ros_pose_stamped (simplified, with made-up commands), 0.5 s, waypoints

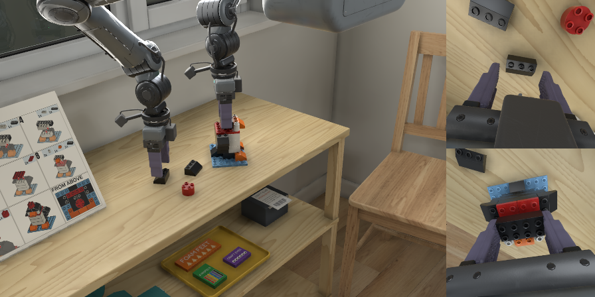R 324 1 117, 0 -1 -100, 76 -65 1, 62. L 361 207 44, 0 0 -100, -58 81 0, 62. Base. Camera -604 937 719, 63 -62 -47, -72 -70 -3
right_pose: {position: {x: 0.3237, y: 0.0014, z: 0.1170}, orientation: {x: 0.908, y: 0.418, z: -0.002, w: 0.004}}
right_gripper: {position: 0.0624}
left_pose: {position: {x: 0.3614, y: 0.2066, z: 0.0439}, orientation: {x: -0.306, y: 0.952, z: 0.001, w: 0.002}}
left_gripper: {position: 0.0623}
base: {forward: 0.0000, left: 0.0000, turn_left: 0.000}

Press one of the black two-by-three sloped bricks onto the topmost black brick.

right_pose: {position: {x: 0.3219, y: 0.0004, z: 0.1072}, orientation: {x: 0.909, y: 0.418, z: -0.002, w: 0.004}}
right_gripper: {position: 0.0524}
left_pose: {position: {x: 0.3614, y: 0.2064, z: 0.0188}, orientation: {x: -0.306, y: 0.952, z: 0.001, w: 0.002}}
left_gripper: {position: 0.0223}
base: {forward: 0.0001, left: -0.0001, turn_left: 0.000}
